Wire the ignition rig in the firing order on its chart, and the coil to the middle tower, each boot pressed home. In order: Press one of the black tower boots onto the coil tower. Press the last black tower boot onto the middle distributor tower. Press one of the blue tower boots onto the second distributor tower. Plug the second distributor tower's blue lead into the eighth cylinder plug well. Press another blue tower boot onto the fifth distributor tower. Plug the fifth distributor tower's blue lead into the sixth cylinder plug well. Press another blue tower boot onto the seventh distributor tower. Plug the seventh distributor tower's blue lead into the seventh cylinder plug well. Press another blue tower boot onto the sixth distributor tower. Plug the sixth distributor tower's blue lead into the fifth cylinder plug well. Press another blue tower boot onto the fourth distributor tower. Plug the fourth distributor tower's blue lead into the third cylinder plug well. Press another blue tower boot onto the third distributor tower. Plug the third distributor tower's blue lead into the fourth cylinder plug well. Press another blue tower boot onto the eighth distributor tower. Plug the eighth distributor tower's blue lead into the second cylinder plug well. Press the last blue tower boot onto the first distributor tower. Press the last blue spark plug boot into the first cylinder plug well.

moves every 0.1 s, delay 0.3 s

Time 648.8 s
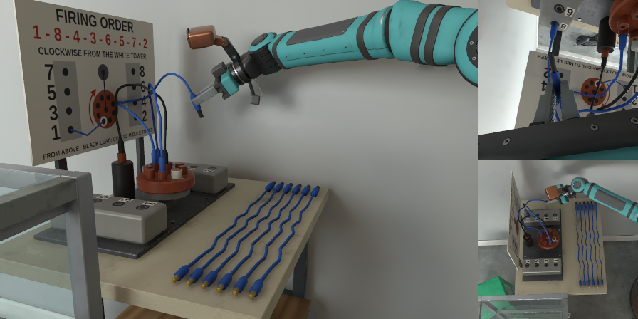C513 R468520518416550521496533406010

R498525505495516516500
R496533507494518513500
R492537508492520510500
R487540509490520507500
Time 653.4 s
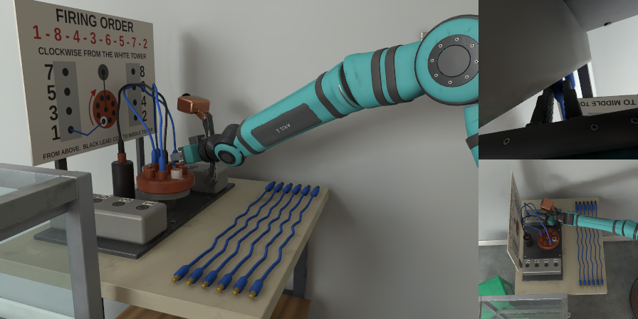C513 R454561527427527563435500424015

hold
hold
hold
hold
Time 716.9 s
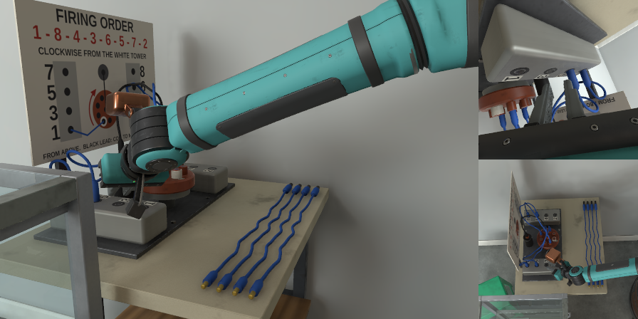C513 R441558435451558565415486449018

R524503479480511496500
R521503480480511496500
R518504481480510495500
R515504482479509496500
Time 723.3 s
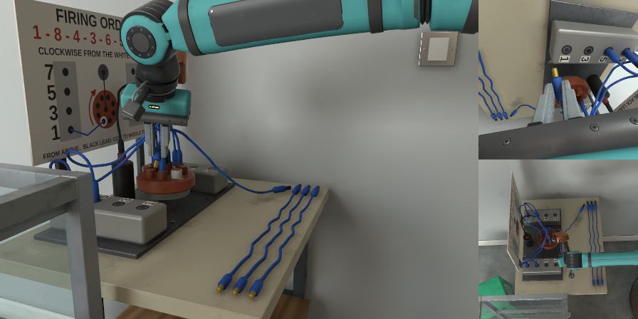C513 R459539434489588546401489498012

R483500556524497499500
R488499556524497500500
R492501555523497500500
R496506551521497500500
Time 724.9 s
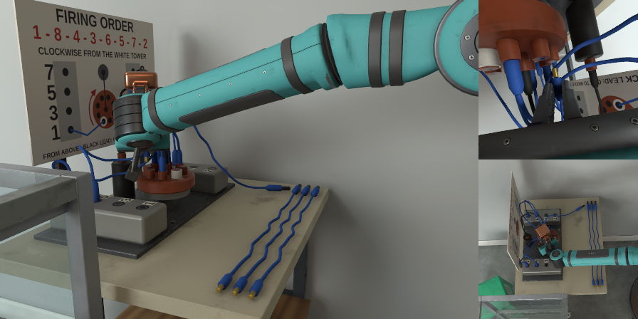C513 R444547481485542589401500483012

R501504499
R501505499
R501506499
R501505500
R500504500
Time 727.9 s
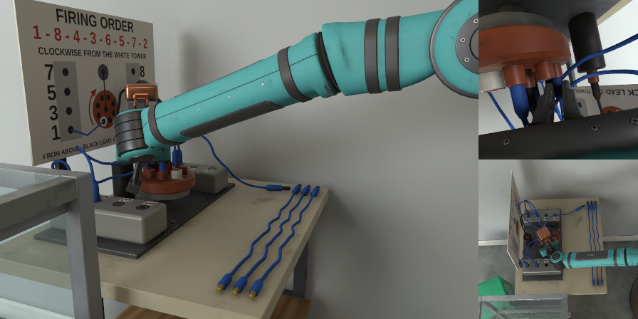C513 R444553481484541590401500483012

hold
R501498499
hold
hold
hold
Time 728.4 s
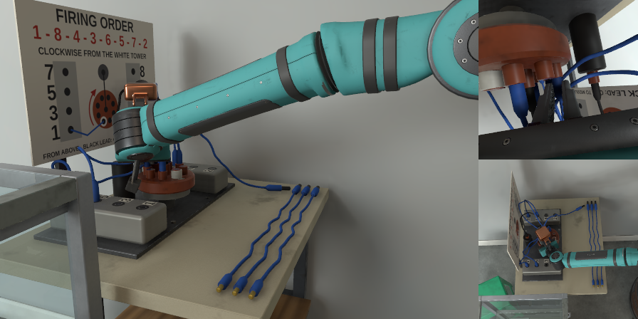C513 R444553481486542589401501484012

R501498499500500500510
R501498499500500500506
hold
hold
R501496497
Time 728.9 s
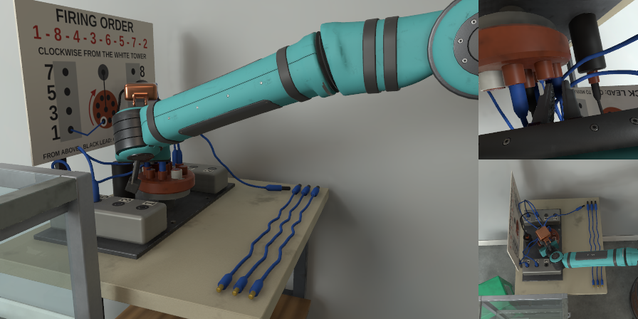C513 R444553481485542590401501484021

R502489492
R504482484500499500500
R505474474499498499500
R506472465497495496500
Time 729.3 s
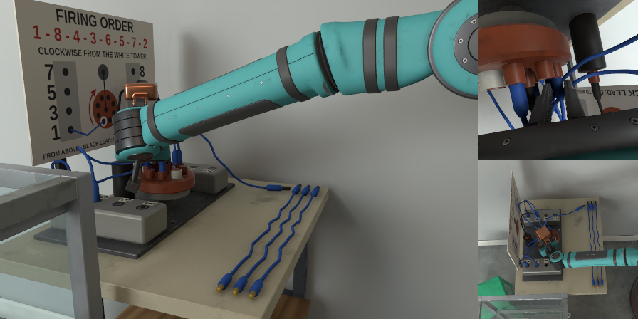C513 R444553481485542590401501484018

R507475457494491492500
R510483455491487488519
R515495460489485486500
R522507470489484485500
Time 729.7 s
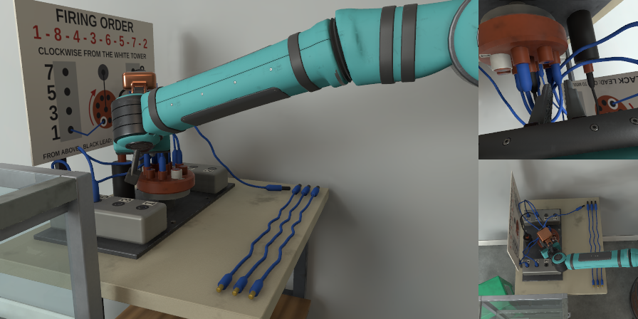C513 R445546473484543589402502481018

R530515481489484484500
R539518490490484484500
R547516497491485483500
R550515503492485484500
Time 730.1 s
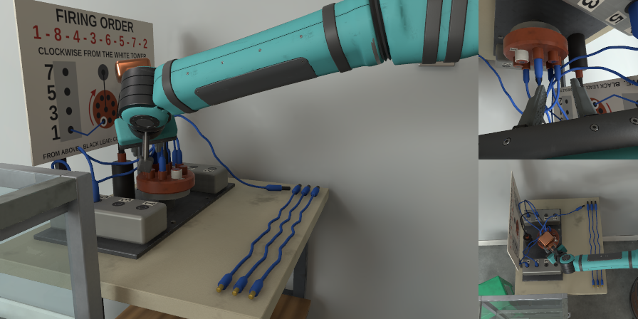C513 R450543460478556580407514465037

R551512507493486483500
R551509512493486484500
R549506515493486484500
R548503518493486485500
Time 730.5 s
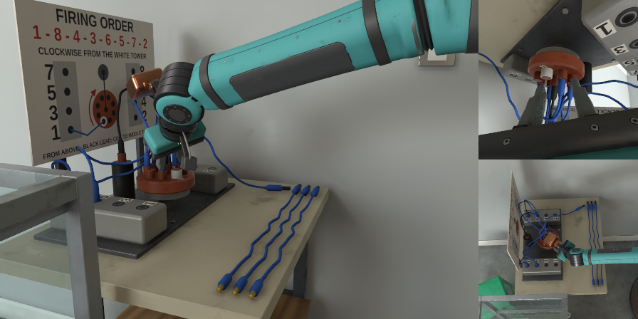C513 R464550458477568569420527447037

R545500521494486484500
R543497525494486484500
R540493529493486484500
R538491534493486484500
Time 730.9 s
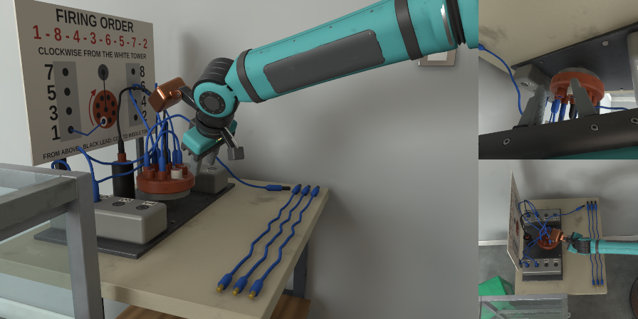C513 R481553463480578559436535432037

R535490538493485484500
R533490542493484484500
R531492545493484484500
R530496547492484484500
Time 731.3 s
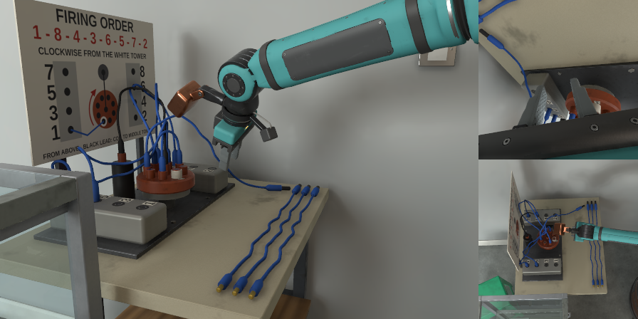C513 R495552473486586550456540419037

R529502549492483484500
R528509550492483485500
R528516551493482485500
R528523550493482486500
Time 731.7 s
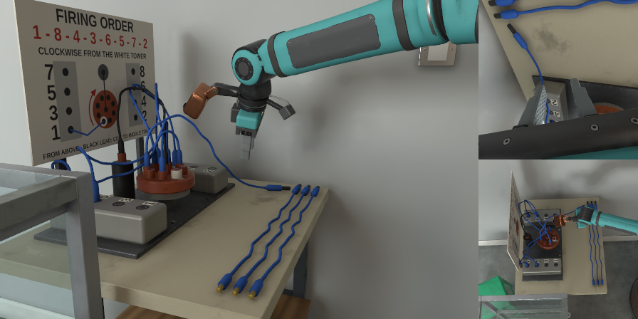C513 R506549488494592540481538410037

R527532549493482486500
R523537545493484487500
R518538535493486489500
R512533524495489491500
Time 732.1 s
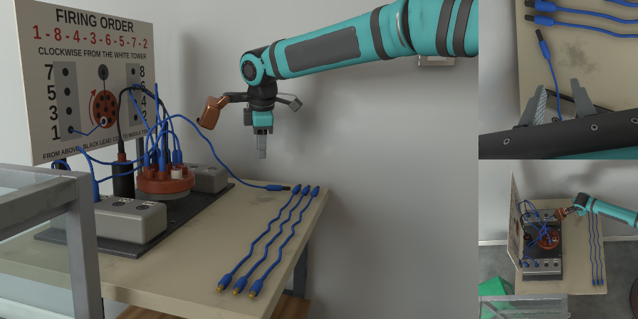C513 R515554505503595531507530405037

R507524513497493494500
R503515507499496496500
R501507502
hold
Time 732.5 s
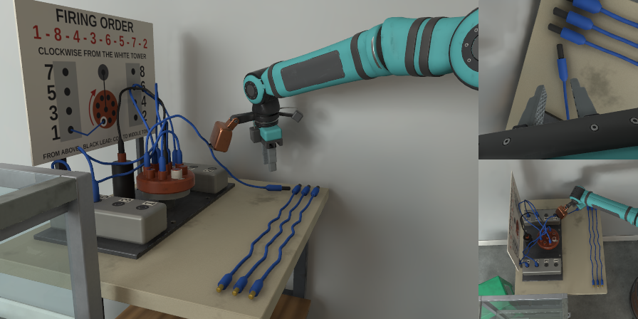C513 R522568519511597524528520406037

hold
R501498499500500500500
hold
R501499499500499499505
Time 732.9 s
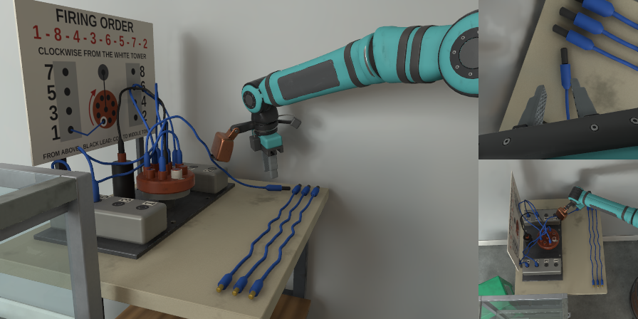C513 R522572521514596523532518407037

R502501499499496497500
R503503499498492495500
R504506499497488493500
R505508499497485491500
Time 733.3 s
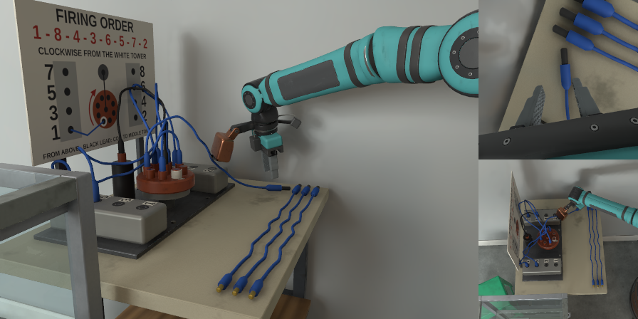C513 R522572521515596523532517407042

R505509499497484490500
R506509499497483490500
R505509499496483490500
R505510499497485491500
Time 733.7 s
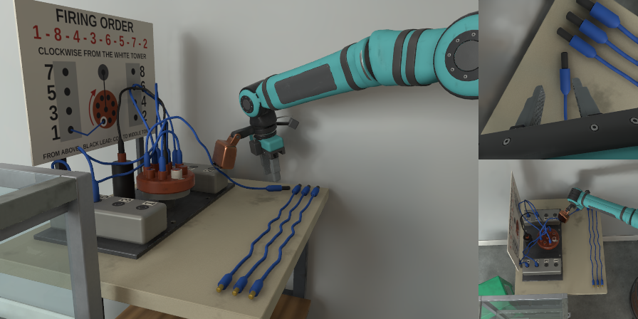C513 R524575521520596522547511412042

R503513499
R501514499
R500511498
R500506498
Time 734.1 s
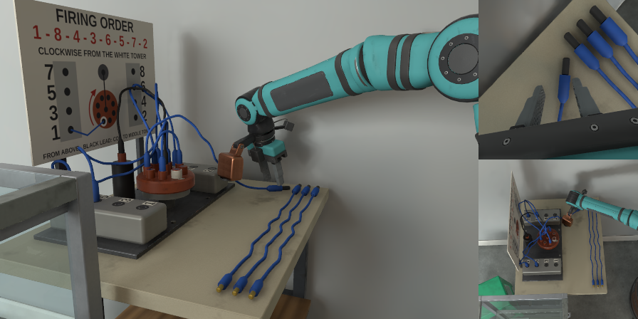C513 R525579521526594523564501423042

R501502498500500500500
R501499499
R501499499500500500460
R500498499500500500460
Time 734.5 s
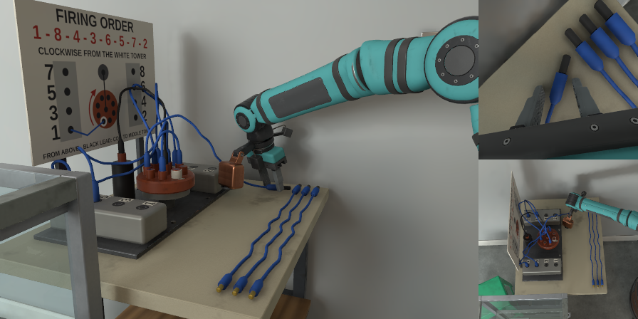C513 R525583520527594523565500424042

R501498499500500500466
hold
hold
hold
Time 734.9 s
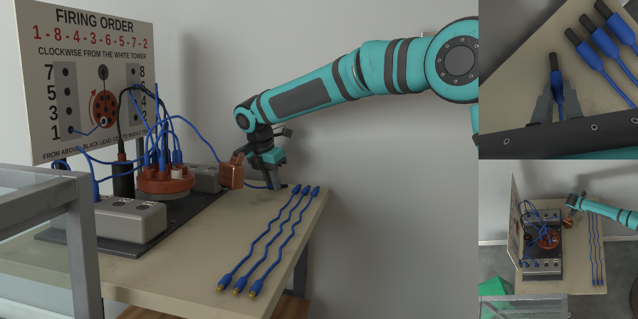C513 R525583520527594523565500424014

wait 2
R501489499
R501478499
R502462499
R503450498
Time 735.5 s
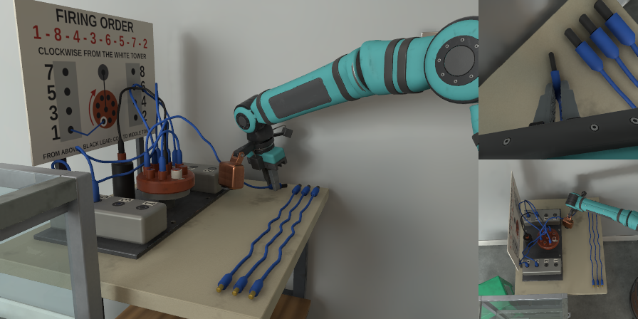C513 R525583520527594523565500424010

R504441495500500502500
R505434491500500504500
R505432485500501507500
R504432479500501510500
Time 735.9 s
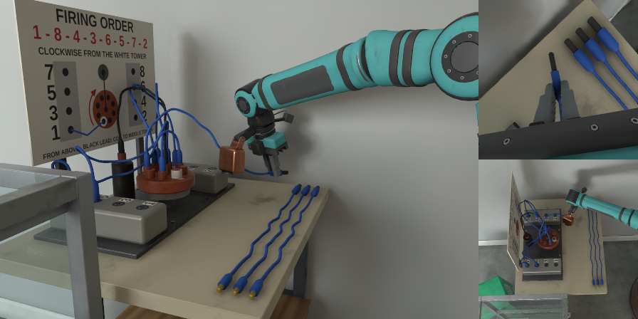C513 R526570520527594523565500424010

R502436471500501512500
R501440463500501512500
R498445455498502512500
R496450449497502512500
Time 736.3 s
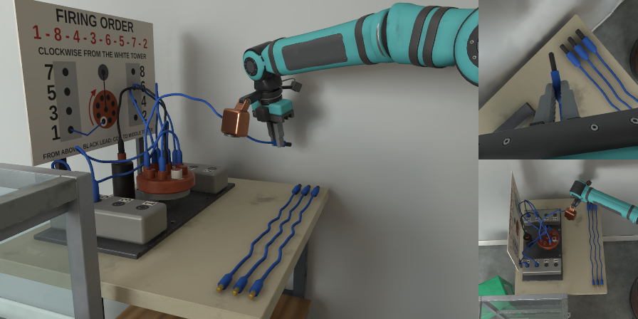C513 R527548515519596523564506423010

R492456444496501513500
R490460440496501513500
R488464436495502513500
R487468435494502513500
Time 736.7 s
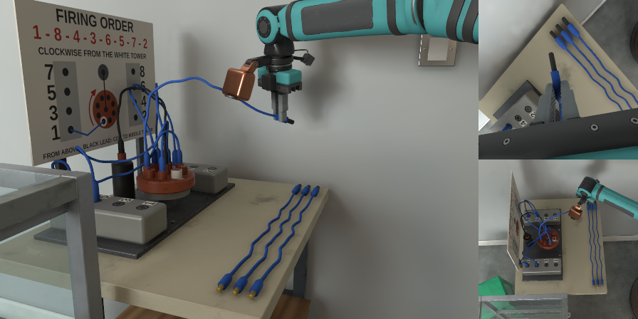C513 R525529500505598521561513422010

R485470435493502514500
R483472434493501514500
R481474434493502514500
R478476433493502514500
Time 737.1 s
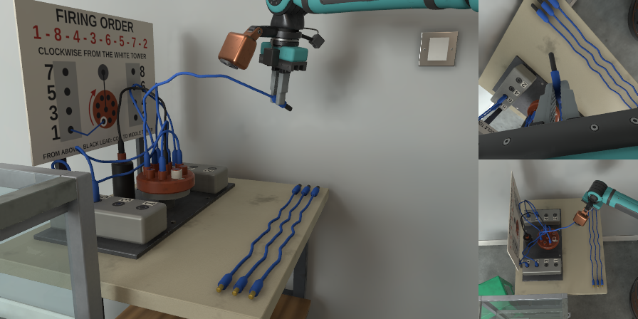C513 R521518479490598516557518420010

R476477434493502515500
R473477434492502515500
R469478436492502515500
R464479438491502515500
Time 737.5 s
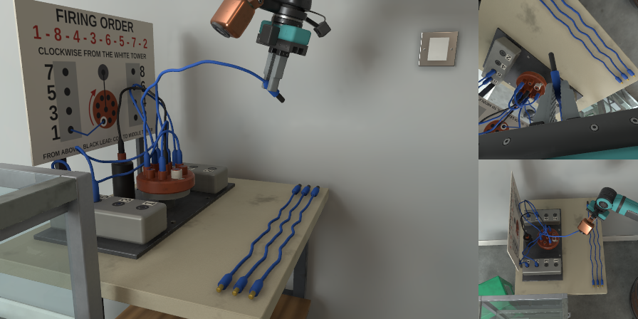C513 R514509456475596509552521417010

R456480443491502516500
R450481449490502516500
R442483460490502516500
R436486470489502516500
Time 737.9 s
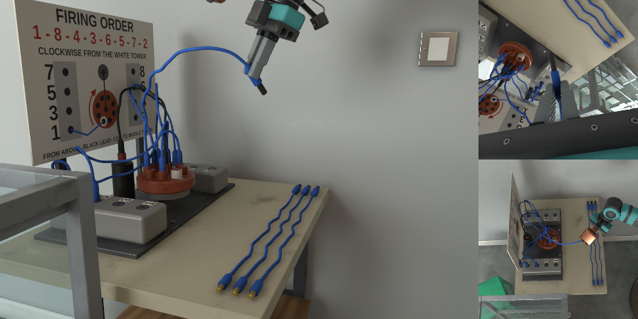C513 R503502435458591501546522414010

R430491485489503517500
R429497498488504517500
R431507512488506517500
R437516523488508518500
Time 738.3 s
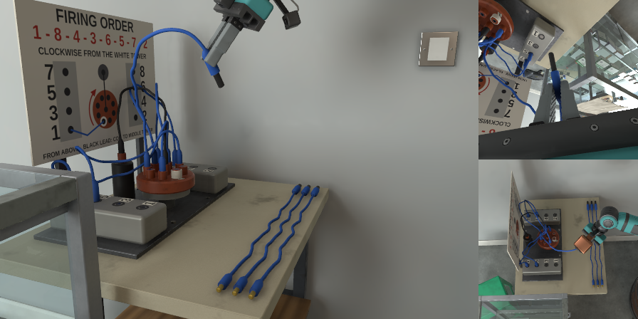C513 R482496422443582492540519410010

R449528531488510518500
R461538535489512518500
R473549534489513516500
R480557530490513514500
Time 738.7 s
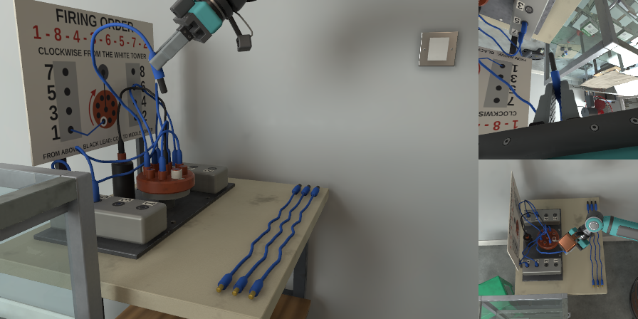C513 R459499426427567486530513405010

R483562524491511512500
R483564519493509510500
R482565514496506507500
R480565509498504504500
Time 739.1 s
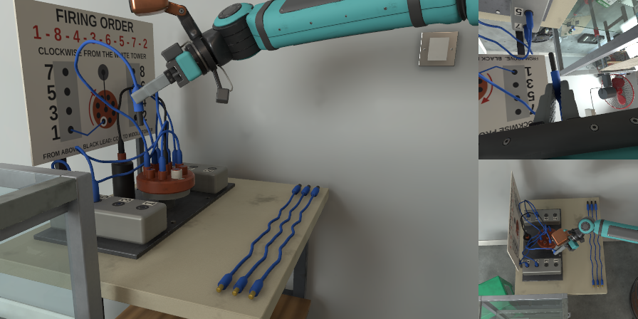C513 R449516437414551489515504401010

R479558505
R480550502500502501500
R484537500
R489526498
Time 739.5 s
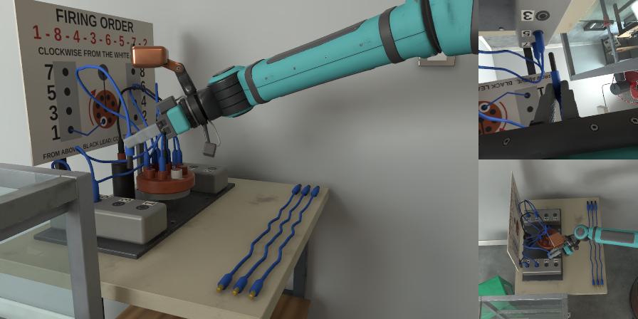C513 R443538442410543493507500400010

R494513498
hold
hold
hold
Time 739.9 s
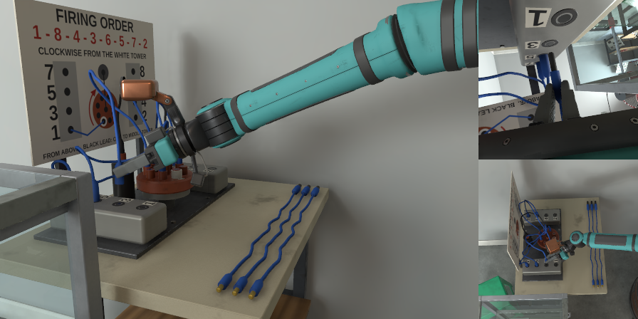C513 R437551442410542495506500400011

hold
hold
hold
hold
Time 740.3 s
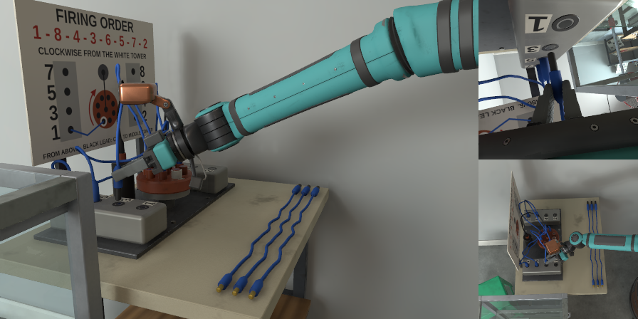C513 R436552442410542495506500400014

R500499499501500498500
R499499499501500495500
R498500498501500493500
hold
R500500498
R501502499
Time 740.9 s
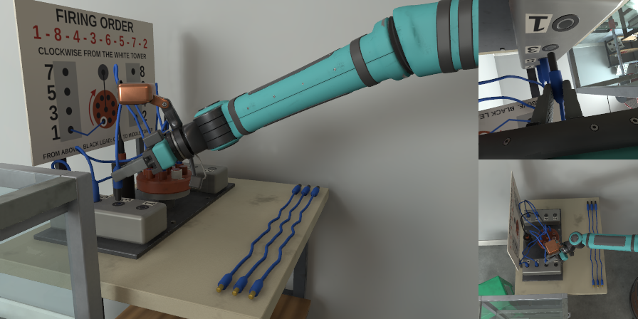C513 R436552442411544495506500400015

R501504499
R500505499
R500504499
R499502500
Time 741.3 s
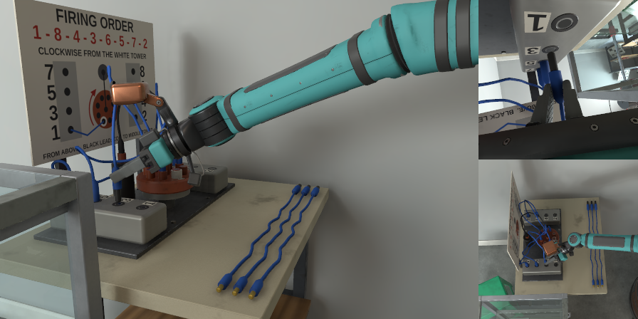C513 R436553442413548495506500400015

R500501499
R500502498
R501502497
R502503499
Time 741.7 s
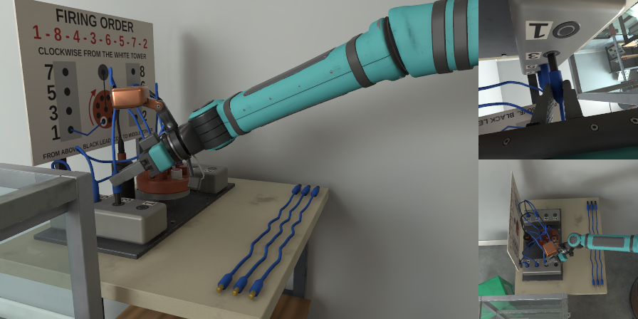C513 R436555442413548495506500400015

R502504500500499499500
R501503500
R501503499
R501505499
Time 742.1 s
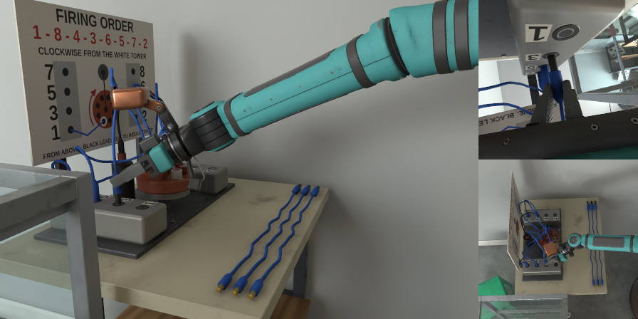C513 R436556442413548495506500400015

R501506499
R500507500
R500508500
R501507500
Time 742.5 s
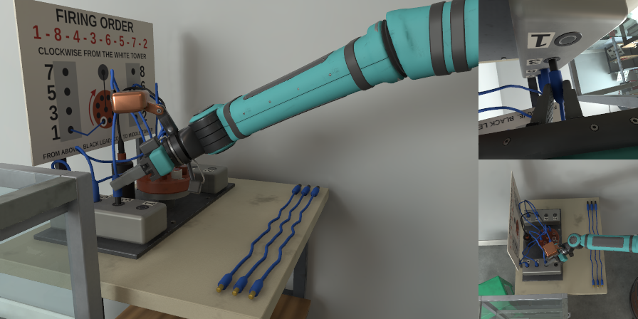C513 R436557442413548494507500400015

R501508500
R500510500
R500512500
R500513500
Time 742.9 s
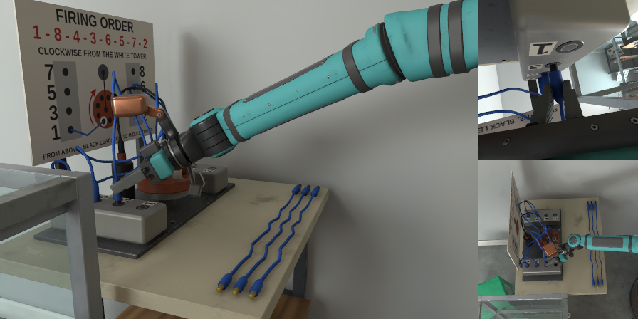C513 R436559442412548494507500400015

R500512499
R500511499
R500512499
R500515500
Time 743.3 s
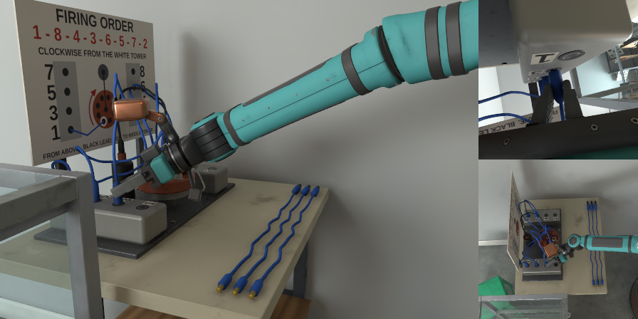C513 R436561442412548494507500400015

R500499499500500499500
hold
hold
hold
